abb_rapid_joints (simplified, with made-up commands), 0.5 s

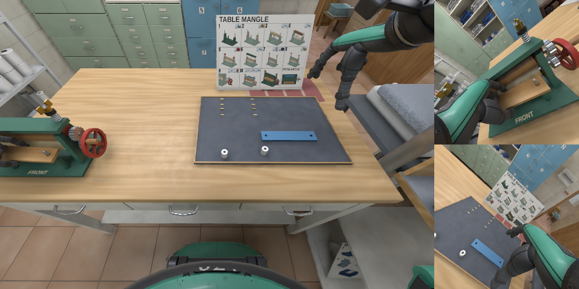R joints 105 78 -77 129 77 -79 47, 449 -243 272, 0 0 -100, 100 9 0, 96, tips 15 -11 123, 23 105 125, 6 106 125, -10 40 66, -22 39 59. L joints 71 117 -90 108 106 -18 -15, 372 579 91, 17 2 -99, -98 -10 -17, 11, tips 18 -38 125, 23 -93 126, 5 -36 72, -9 -33 67, -19 -33 62. Torso joints 240. Base. Head 0 46. Camera 134 0 483, 60 0 -80, 0 -100 0
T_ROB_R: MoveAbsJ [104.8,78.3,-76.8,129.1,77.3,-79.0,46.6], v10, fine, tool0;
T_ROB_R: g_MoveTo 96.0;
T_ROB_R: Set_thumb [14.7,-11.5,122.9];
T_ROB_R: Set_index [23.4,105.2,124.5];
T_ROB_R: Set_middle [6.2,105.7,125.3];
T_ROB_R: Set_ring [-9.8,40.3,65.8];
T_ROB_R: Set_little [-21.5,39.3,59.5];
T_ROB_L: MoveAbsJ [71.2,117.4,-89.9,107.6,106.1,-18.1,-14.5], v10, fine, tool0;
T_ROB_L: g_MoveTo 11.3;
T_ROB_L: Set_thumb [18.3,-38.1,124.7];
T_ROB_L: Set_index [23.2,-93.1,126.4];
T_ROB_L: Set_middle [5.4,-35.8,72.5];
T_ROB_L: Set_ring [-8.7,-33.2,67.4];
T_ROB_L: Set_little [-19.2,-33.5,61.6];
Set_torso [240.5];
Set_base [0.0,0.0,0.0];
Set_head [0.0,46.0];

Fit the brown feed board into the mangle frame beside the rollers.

T_ROB_R: Set_thumb [14.7,-12.2,123.1];
T_ROB_R: Set_index [23.3,105.3,124.5];
T_ROB_R: Set_middle [6.2,106.4,125.2];
T_ROB_R: Set_ring [-9.8,40.3,65.9];
T_ROB_R: Set_little [-21.4,39.8,59.1];
T_ROB_L: MoveAbsJ [71.2,117.5,-89.8,107.6,106.1,-18.2,-14.5], v10, fine, tool0;
T_ROB_L: g_MoveTo 24.6;
T_ROB_L: Set_thumb [24.4,-26.2,123.7];
T_ROB_L: Set_index [21.7,-97.1,125.9];
T_ROB_L: Set_middle [5.4,-35.7,72.4];
T_ROB_L: Set_ring [-9.0,-33.6,66.6];
T_ROB_L: Set_little [-18.4,-33.5,61.8];
Set_base [-0.1,-0.2,0.0];
